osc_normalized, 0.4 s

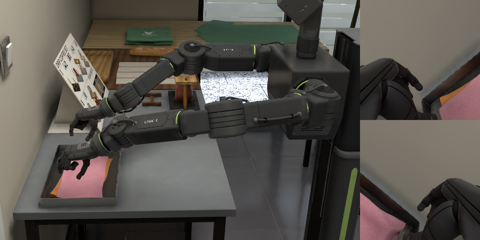R 753 -29 87, 35 -1 -94, 94 -1 35, 24, tips 12 14 105, 12 65 106, 5 36 62, -8 34 55, -18 33 50. L 757 204 85, 35 0 -94, -94 1 -35, 25, tips 13 -13 105, 13 -66 105, 5 -37 62, -8 -34 55, -18 -33 50. Base. Camera 561 1443 795, -8 -91 -41, -100 8 2

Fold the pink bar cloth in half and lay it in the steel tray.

[-0.481, 0.005, 0.223, 0.003, 0.092, -0.002, -0.34, -0.001, -0.091, -0.002, -0.001, 0.090, 0.001, 0.000, 0.000, 0.000, 0.000, 0.000, 0.000, 0.000, 0.000, 0.000, -0.480, 0.006, 0.225, 0.002, 0.080, -0.010, -0.34, -0.001, 0.084, 0.001, 0.000, -0.088, 0.001, 0.000, 0.000, 0.000, 0.000, 0.000, 0.000, 0.000, 0.000, 0.000, 0.000, 0.000, 0.000]
